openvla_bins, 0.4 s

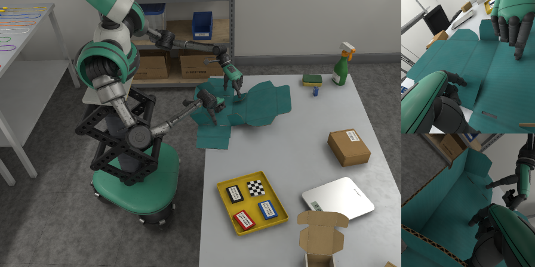R 76 -83 1734, 27 71 65, 15 -70 70, 49, tips 14 1 124, 13 87 125, 6 44 72, -10 41 65, -21 39 58. L 163 -211 1841, 10 82 57, -58 -41 70, 70, tips 15 12 123, 17 -103 124, 6 -43 75, -10 -40 66, -21 -39 59. Base. Camera 1917, -6 -72 -70

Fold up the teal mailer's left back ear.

128 128 128 128 128 128 127 128 128 128 128 128 128 128 128 128 128 128 128 128 128 128 128 120 126 128 126 130 179 128 128 128 127 132 129 128 128 128 128 128 128 128 128 128 128 128 128
